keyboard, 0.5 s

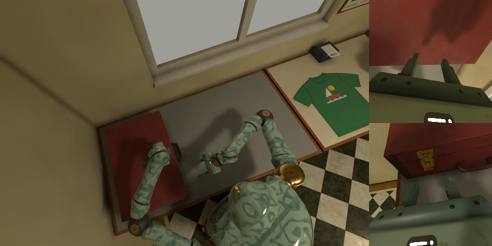R -1 1001 165, -76 60 -25, -35 -6 93, 56. L -183 919 245, -12 94 33, -32 -35 88, 55. Base. Camera 1110, -7 91 41, 100 7 0

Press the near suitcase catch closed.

R> d40 r46 w23 i4 l7 z54 L> d25 r39 s8 z55
